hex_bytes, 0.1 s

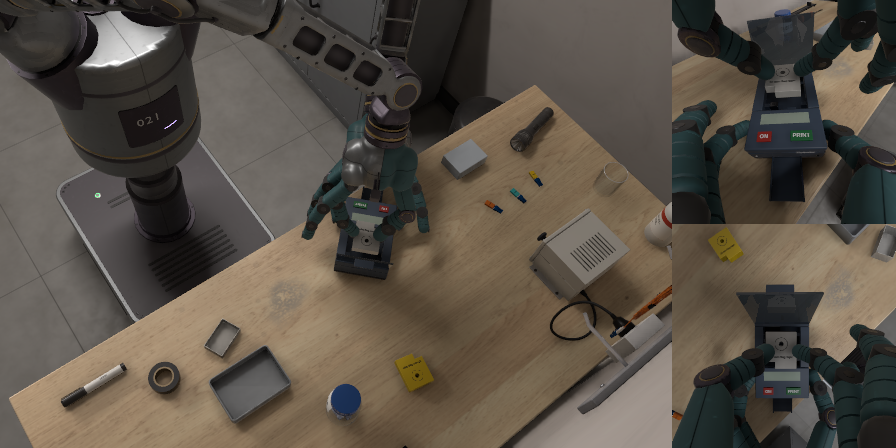R 157 1216 668, -5 93 -35, -99 1 16, 29, tips 0 -31 231, 37 122 233, 0 26 234, -37 122 233. L 176 1288 742, -7 54 -84, -98 11 15, 113, tips 0 75 232, 37 -124 232, 0 -67 234, -37 -124 232. Camera 1333, 7 87 49, 100 -7 0

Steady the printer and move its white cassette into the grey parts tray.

80E7FF7F6800800800EE080080080080080080080080080080080080080080080080080080083680087E81B80080080080075D84D800800800
